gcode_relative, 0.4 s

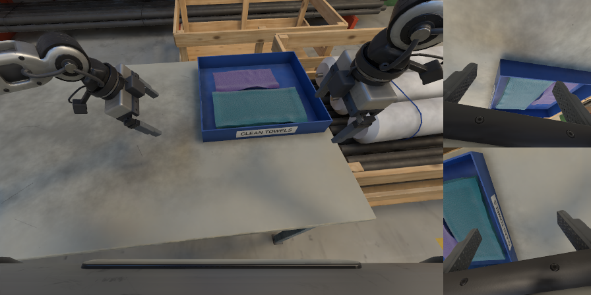R 395 -239 1029, 15 1 -99, -98 -9 -15, 110. L 453 177 973, 25 -39 -89, 97 18 19, 110. Base. Head 0 57. Camera 110 0 1337, 54 0 -84, 0 -100 0

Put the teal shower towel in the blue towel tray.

T1 G91 G1 X-16.1 Y18.3 Z3.0
T2 G91 G1 X-56.5 Y25.7 Z31.6 A12.7 B2.5 C-0.3 S110.0
